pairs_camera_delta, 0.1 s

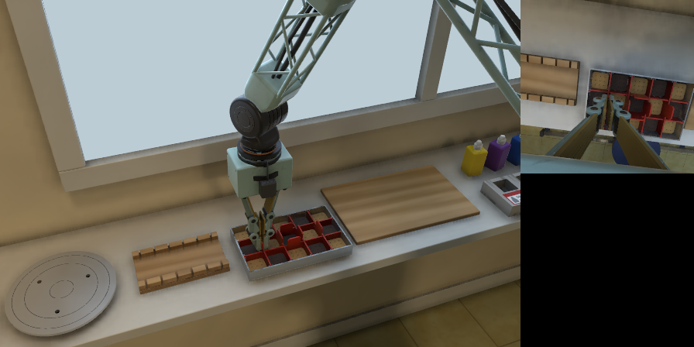R 0 151 1180, 1 80 60, 95 -20 26, 2. Camera 873, -1 -80 -60

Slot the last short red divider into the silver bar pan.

position x=+0 y=+1 z=+0 rotation rx=-0.1 ry=+0.0 rz=-0.1 grip=+10
